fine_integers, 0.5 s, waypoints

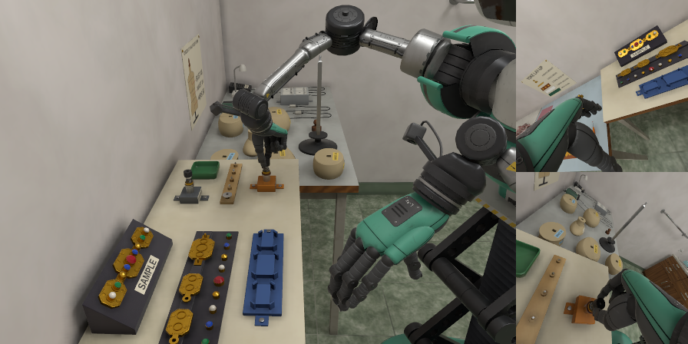R 463 -397 901, 0 0 -100, -62 -79 1, 5, tips 15 33 124, 17 61 126, 6 43 72, -10 40 63, -21 39 57. L 458 180 993, 0 0 -100, -100 0 0, 96, tips 15 12 123, 21 -106 124, 4 -106 125, -12 -107 122, -28 -104 102. Base. Camera 696 551 1388, -19 -86 -47, -97 24 -5
46349,-39705,90124,29655,-10219,-48,480,1500,3258,12421,1687,6135,12550,642,4341,7204,-1000,4037,6328,-2110,3911,5706,45757,17985,99270,22203,-22220,13,9600,1514,1203,12308,2107,-10568,12423,402,-10622,12529,-1249,-10689,12155,-2810,-10440,10220,0,0,0

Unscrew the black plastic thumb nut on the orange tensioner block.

46383,-39703,90158,30706,6829,-114,0,1686,5062,11808,1944,4242,11810,646,4352,6626,-991,4091,5824,-2093,4011,5273,45729,18010,99255,22212,-22217,9,9600,1514,1203,12308,2107,-10568,12423,402,-10622,12529,-1249,-10689,12155,-2810,-10440,10220,-51,-36,1
